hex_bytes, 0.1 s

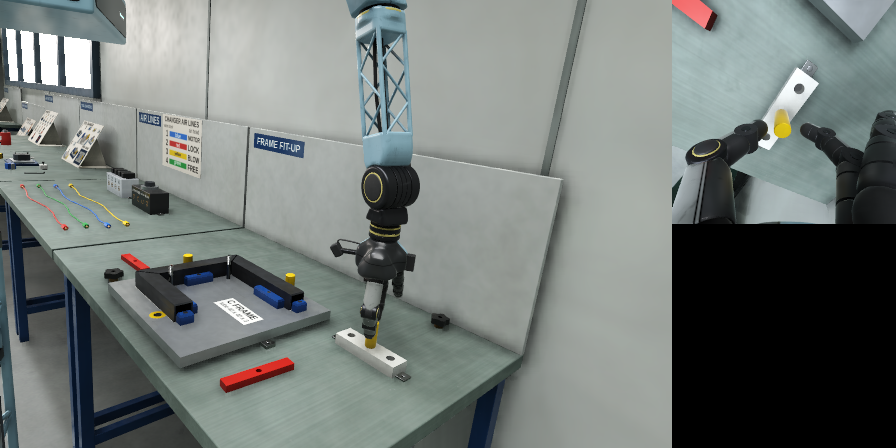R 118 396 824, 2 100 5, 28 -6 96, 44, tips 0 -34 176, 30 121 161, 0 33 178, -30 124 157. Camera 481, 2 24 97, 99 -10 0

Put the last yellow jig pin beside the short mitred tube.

80280080D800800800B6B800800800800800800800800800800800800
